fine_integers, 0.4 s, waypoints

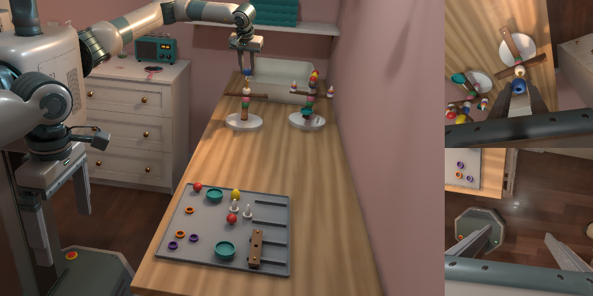R 343 -409 227, 0 0 -100, 0 -100 0, 128. L 575 637 254, 9 40 -91, -98 21 0, 34. Base. Camera 685 -894 698, -11 88 -47, 99 16 5
34274,-40894,22676,31411,-4,-33,12800,57483,63740,25439,-17486,21672,3715,3449,0,0,0

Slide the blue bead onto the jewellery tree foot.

34287,-40896,22694,31410,-7,-26,12800,57614,66515,24691,-17807,21381,3897,1981,-6,-11,-4
